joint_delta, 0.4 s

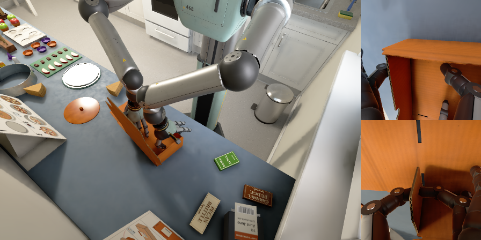R joints 84 11 -118 87 -68 -14 88, 519 -92 889, 14 -17 -98, 19 97 -14, 0, tips 0 -12 128, 23 82 143, 0 4 130, -23 77 145. L joints 87 12 -119 80 -72 11 -37, 480 112 909, -22 13 -97, 94 -24 -25, 68, tips 0 42 145, 23 -92 137, 0 -44 147, -23 -95 135. Torso joints 869. Base. Camera 817 382 1672, -48 -32 -81, -59 81 3

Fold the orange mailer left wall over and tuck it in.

R491472489472481500510500t500519486i500496503m500473477r500501500 L508546486560522466450504t500504500i500494496m500499500r500495496 B500500500
